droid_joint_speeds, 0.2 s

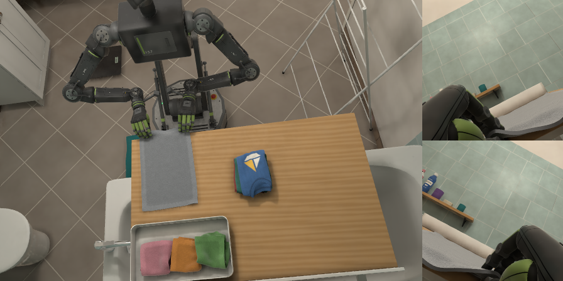R joints 46 47 -101 127 -59 -80 111, 435 -99 863, 82 23 -52, 53 0 84, 1, tips 15 37 125, 22 54 126, 3 52 127, -13 50 122, -28 58 109. L joints 31 39 -84 125 -61 -74 100, 429 56 863, 82 -23 -53, -54 -1 -84, 0, tips 15 -36 126, 22 -51 126, 4 -52 125, -13 -54 122, -28 -57 110. Torso joints 360. Base. Camera 1077 297 2248, -38 -7 -92, 8 99 -11

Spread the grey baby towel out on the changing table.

[0.00, 0.01, 0.01, 0.02, 0.01, 0.00, -0.02, 1.00, -0.001, -0.015, 0.001, -0.003, -0.008, 0.000, 0.000, 0.000, 0.000, 0.000, -0.012, -0.001, -0.001, -0.019, 0.000, 0.00, 0.00, 0.00, 0.00, 0.00, 0.00, 0.00, 1.00, 0.004, 0.017, 0.001, 0.000, 0.000, 0.000, 0.000, 0.021, 0.002, 0.000, 0.021, 0.000, -0.001, 0.018, 0.000, 0.000, 0.000, 0.000, 0.00]
